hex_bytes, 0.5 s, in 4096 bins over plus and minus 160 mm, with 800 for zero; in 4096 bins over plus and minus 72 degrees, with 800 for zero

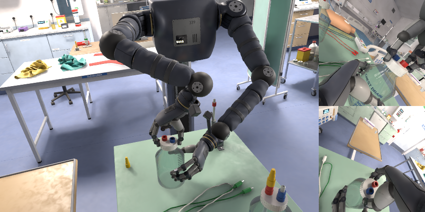R -9 480 621, 1 100 2, -100 1 10, 51, tips 17 13 124, 24 79 125, 7 79 126, -10 42 56, -22 42 51. L 0 572 619, -96 26 -5, -5 1 100, 94, tips 15 10 124, 21 -99 125, 4 -99 125, -13 -96 122, -27 -92 108. Base. Camera 652, -4 48 87, 100 8 0

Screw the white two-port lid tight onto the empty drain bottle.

8067F97F77FD8188559E87F87DA80B80281980A7F88168088008008008008008008008008008008008002C9800800800800800800800800800800800800800800800800800800
